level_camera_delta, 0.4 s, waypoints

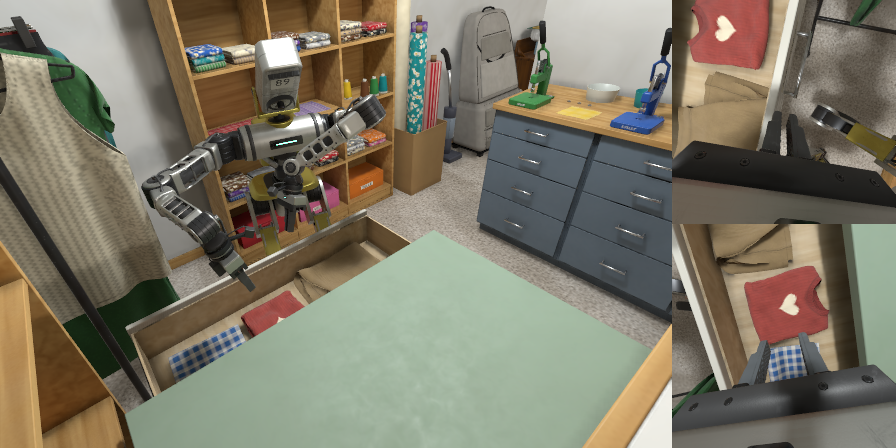R -293 696 747, 28 96 9, 60 -10 -79, 41. L -208 720 1029, -17 93 -31, -61 15 78, 9. Base. Camera 1523, -4 57 82, 100 7 0

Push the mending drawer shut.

R500501500500500500499 L510525521500500499501 B501500500
